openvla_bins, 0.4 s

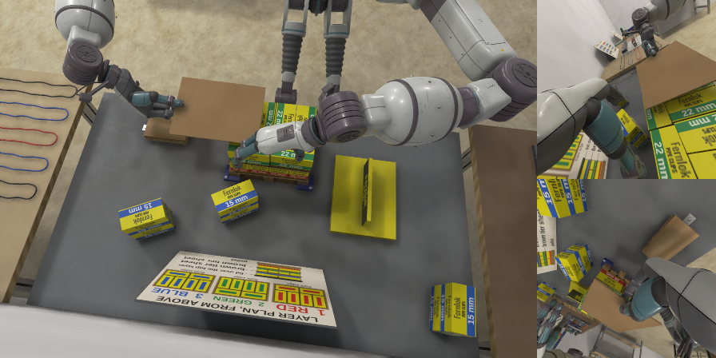R -250 -203 965, 99 11 -5, 1 38 92, 0, tips 22 48 153, 30 68 154, 6 67 154. L 2 -55 894, -15 38 91, 98 -3 17, 119, tips 21 20 148, 30 -137 150, 6 -137 151. Camera 1037, 1 -38 -93

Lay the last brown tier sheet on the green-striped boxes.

194 142 122 128 129 127 0 128 128 128 128 128 128 128 128 128 76 174 148 134 130 81 255 128 128 128 128 128 128 128 128 128
